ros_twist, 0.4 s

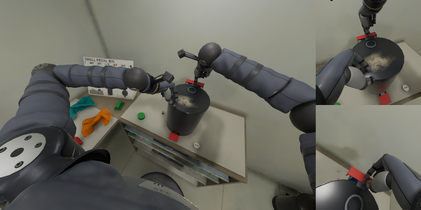R 629 32 276, 3 1 -100, 100 -3 3, 0, tips 15 37 125, 16 54 125, 7 44 74, -10 40 66, -22 39 59. L 437 90 271, -1 -50 -86, -100 4 -1, 6, tips 15 -32 124, 15 -63 126, 7 -43 75, -10 -40 66, -22 -39 59. Base. Camera 115 30 636, 58 26 -77, 41 -91 0

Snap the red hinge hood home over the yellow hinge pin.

right_twist: {linear: {x: 0.000, y: 0.001, z: 0.095}, angular: {x: 0.00, y: 0.00, z: 0.00}}
right_gripper: {position: 0.000}
right_thumb: {thumb_x: 0.000, thumb_y: 0.000, thumb_z: 0.000}
right_index: {index_x: 0.000, index_y: 0.003, index_z: 0.002}
right_middle: {middle_x: 0.000, middle_y: 0.000, middle_z: 0.000}
right_ring: {ring_x: 0.000, ring_y: 0.000, ring_z: 0.000}
right_little: {little_x: 0.000, little_y: 0.000, little_z: 0.000}
left_twist: {linear: {x: 0.000, y: 0.000, z: 0.000}, angular: {x: 0.00, y: 0.00, z: 0.00}}
left_gripper: {position: 0.005}
left_thumb: {thumb_x: 0.000, thumb_y: 0.000, thumb_z: 0.000}
left_index: {index_x: 0.001, index_y: 0.003, index_z: 0.000}
left_middle: {middle_x: 0.000, middle_y: 0.000, middle_z: 0.000}
left_ring: {ring_x: 0.000, ring_y: 0.000, ring_z: 0.000}
left_little: {little_x: 0.000, little_y: 0.000, little_z: 0.000}
cmd_vel: {linear: {x: 0.000, y: 0.000}, angular: {z: 0.000}}
